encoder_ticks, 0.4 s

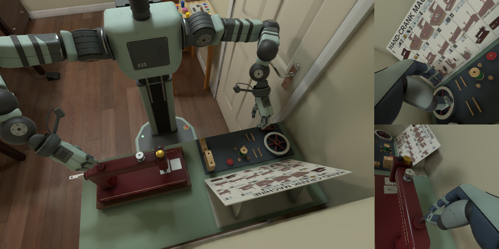R joints 137 66 48 109 44 -28 -72, 465 -240 285, -15 21 -97, 76 65 2, 0, tips 13 30 105, 14 48 106, 5 37 57, -9 35 51. L joints 166 99 26 133 78 26 -47, 398 377 190, 1 0 -100, -99 -16 -1, 34, tips 13 -16 105, 20 -63 106, 5 -62 105, -9 -34 55. Torso joints 782. Base. Camera 750 -7 849, -52 13 -85, 24 97 0
3611,2801,2598,3290,2549,1734,1230,0,13,30,105,14,48,106,5,37,57,-9,35,51,3937,3176,2344,3558,2937,2345,1509,34,13,-16,105,20,-63,106,5,-62,105,-9,-34,55,782,0,0,2048

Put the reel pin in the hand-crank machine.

3611,2801,2599,3290,2549,1734,1230,12,13,21,105,12,58,106,5,36,60,-9,34,54,3937,3176,2344,3558,2937,2345,1509,34,13,-16,105,20,-63,106,5,-62,105,-9,-34,55,782,0,0,2048
